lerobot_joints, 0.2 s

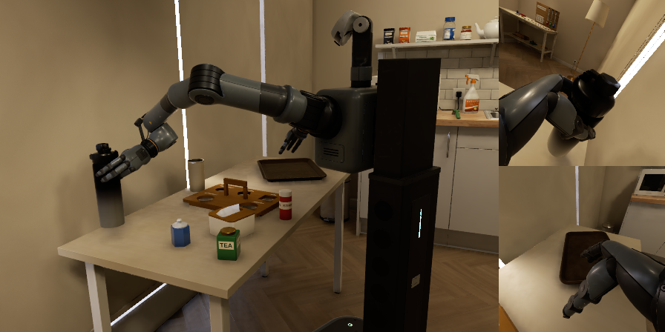R joints 66 67 -63 129 -142 94 -37, 518 -120 923, 48 31 -82, 55 -84 0, 96, tips 17 -13 122, 29 106 123, 6 107 125, -18 107 121. L joints 101 89 -122 84 -129 90 6, 511 656 966, 47 72 -51, 83 -55 0, 70, tips 15 -5 124, 28 -92 126, 6 -92 124, -13 -41 58. Torso joints 579. Base. Camera -720 1089 1269, 75 -62 -24, -64 -77 -3
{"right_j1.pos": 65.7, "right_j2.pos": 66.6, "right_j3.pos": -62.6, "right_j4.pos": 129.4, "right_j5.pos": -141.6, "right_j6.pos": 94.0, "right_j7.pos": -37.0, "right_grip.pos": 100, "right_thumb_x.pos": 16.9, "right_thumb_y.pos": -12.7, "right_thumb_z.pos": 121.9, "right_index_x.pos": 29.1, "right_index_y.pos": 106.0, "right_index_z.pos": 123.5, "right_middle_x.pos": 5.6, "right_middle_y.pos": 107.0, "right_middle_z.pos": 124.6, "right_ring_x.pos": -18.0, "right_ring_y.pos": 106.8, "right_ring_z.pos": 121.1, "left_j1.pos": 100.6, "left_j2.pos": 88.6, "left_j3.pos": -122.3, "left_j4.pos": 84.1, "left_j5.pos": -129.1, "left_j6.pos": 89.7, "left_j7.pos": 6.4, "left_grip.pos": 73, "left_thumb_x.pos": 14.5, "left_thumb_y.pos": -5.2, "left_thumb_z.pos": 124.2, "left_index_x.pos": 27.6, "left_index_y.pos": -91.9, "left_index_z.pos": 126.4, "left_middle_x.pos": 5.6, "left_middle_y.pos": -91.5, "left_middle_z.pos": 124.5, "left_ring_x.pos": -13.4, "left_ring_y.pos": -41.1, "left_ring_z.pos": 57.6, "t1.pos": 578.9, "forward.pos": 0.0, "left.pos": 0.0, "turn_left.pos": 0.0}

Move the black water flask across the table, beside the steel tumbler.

{"right_j1.pos": 65.6, "right_j2.pos": 67.0, "right_j3.pos": -62.6, "right_j4.pos": 129.8, "right_j5.pos": -141.6, "right_j6.pos": 93.9, "right_j7.pos": -36.9, "right_grip.pos": 100, "right_thumb_x.pos": 16.8, "right_thumb_y.pos": -12.7, "right_thumb_z.pos": 121.9, "right_index_x.pos": 29.1, "right_index_y.pos": 105.9, "right_index_z.pos": 123.5, "right_middle_x.pos": 5.6, "right_middle_y.pos": 107.0, "right_middle_z.pos": 124.6, "right_ring_x.pos": -18.0, "right_ring_y.pos": 106.8, "right_ring_z.pos": 121.1, "left_j1.pos": 106.5, "left_j2.pos": 90.1, "left_j3.pos": -120.1, "left_j4.pos": 91.0, "left_j5.pos": -130.9, "left_j6.pos": 94.6, "left_j7.pos": 2.8, "left_grip.pos": 57, "left_thumb_x.pos": 20.4, "left_thumb_y.pos": -35.2, "left_thumb_z.pos": 121.2, "left_index_x.pos": 27.6, "left_index_y.pos": -83.9, "left_index_z.pos": 127.4, "left_middle_x.pos": 5.6, "left_middle_y.pos": -72.2, "left_middle_z.pos": 122.2, "left_ring_x.pos": -13.3, "left_ring_y.pos": -41.1, "left_ring_z.pos": 57.5, "t1.pos": 579.2, "forward.pos": -0.1, "left.pos": 0.0, "turn_left.pos": 0.0}
